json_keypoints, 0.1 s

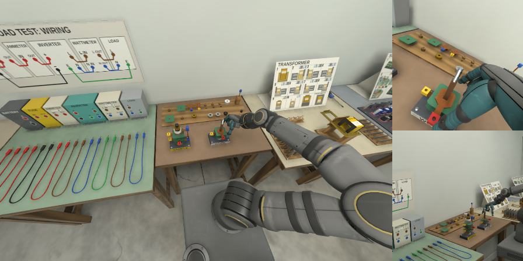R 390 -67 109, 1 39 -92, 100 -3 0, 56, tips 12 -8 104, 13 85 105, 5 36 62. Base. Head -10 52. Camera 13 145 614, 61 -11 -79, -17 -99 0
{"arm": {"points": [387.8, -113.8, 219.7, 351.5, -65.8, 109.2, 427.6, -67.8, 109.5], "thumb": [12.4, -8.2, 103.9], "index": [12.5, 84.6, 105.2], "middle": [5.4, 36.4, 62.5]}, "base": [0.0, 0.0, 0.000], "head": [-0.173, 0.909]}

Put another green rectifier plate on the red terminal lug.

{"arm": {"points": [387.8, -113.9, 219.6, 349.9, -65.8, 109.1, 429.1, -68.0, 109.4], "thumb": [12.4, -10.2, 103.9], "index": [12.5, 88.7, 104.2], "middle": [5.4, 36.1, 62.0]}, "base": [-0.2, 0.0, 0.000]}
